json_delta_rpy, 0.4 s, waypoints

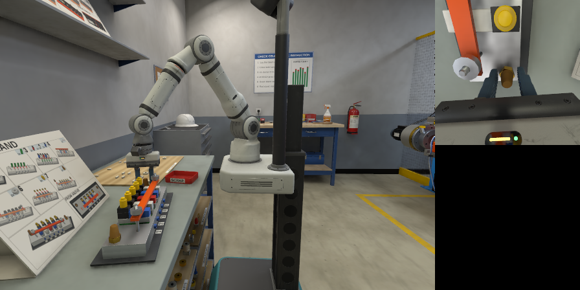R 435 318 57, 0 0 -100, 97 24 0, 34. Base. Camera 89 1102 347, 9 -98 -18, -100 -9 -2

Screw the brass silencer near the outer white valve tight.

{"arm": {"position": {"x": 0.0, "y": 0.0, "z": 0.2}, "rotation": {"roll": 0.0, "pitch": 0.1, "yaw": 54.3}}, "base": {"forward": -0.1, "left": 0.0, "turn_left": 0.0}}
